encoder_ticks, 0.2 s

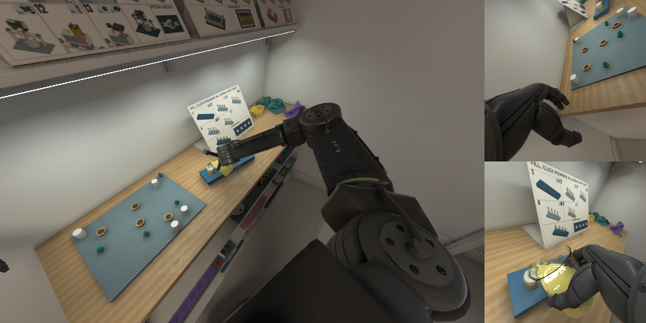R joints 92 48 -120 97 38 -58 133, 610 -271 962, 29 24 -93, 64 -77 1, 62, tips 13 4 105, 18 78 106, 4 79 105, -11 79 102, -24 75 92. L joints 42 54 -29 60 88 -69 -54, 572 448 962, 0 0 -100, -77 64 0, 50, tips 13 -8 105, 20 -71 105, 5 -71 105, -8 -34 56, -18 -33 50. Torso joints 808. Base. Head -35 44. Camera 122 -47 1483, 59 -42 -69, -57 -82 0
3098,2591,678,3151,2482,1386,3564,62,13,4,105,18,78,106,4,79,105,-11,79,102,-24,75,92,2528,2661,1720,2730,3044,1268,1431,50,13,-8,105,20,-71,105,5,-71,105,-8,-34,56,-18,-33,50,808,0,0,2048,1650,2544

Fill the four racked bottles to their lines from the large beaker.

3084,2599,684,3153,2457,1398,3584,47,15,45,95,17,56,105,3,65,104,-10,74,102,-24,75,92,2526,2658,1720,2726,3044,1271,1426,51,13,-8,105,20,-71,105,5,-71,105,-8,-34,56,-18,-33,49,811,0,0,2048,1651,2544
